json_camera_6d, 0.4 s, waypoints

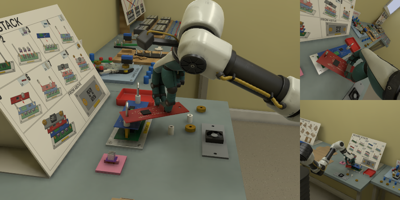R 33 7 714, -4 92 40, -36 -39 85, 26, tips 15 25 124, 23 66 125, 6 66 125, -10 42 56, -22 42 51. Base. Camera 372, 3 -92 -40
{"arm": {"position": [0.033, 0.007, 0.714], "rotation": [-0.932, 0.108, -0.345, -0.360, -0.385, 0.850], "gripper": 0.026, "thumb": [0.015, 0.025, 0.124], "index": [0.023, 0.066, 0.125], "middle": [0.006, 0.066, 0.125], "ring": [-0.010, 0.042, 0.056], "little": [-0.022, 0.042, 0.051]}, "base": [0.000, 0.000, 0.000]}

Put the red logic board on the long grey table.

{"arm": {"position": [0.034, -0.004, 0.708], "rotation": [-0.931, 0.076, -0.356, -0.356, -0.391, 0.849], "gripper": 0.011, "thumb": [0.016, 0.036, 0.122], "index": [0.023, 0.061, 0.124], "middle": [0.006, 0.060, 0.123], "ring": [-0.010, 0.042, 0.056], "little": [-0.021, 0.041, 0.051]}, "base": [0.000, 0.000, 0.000]}
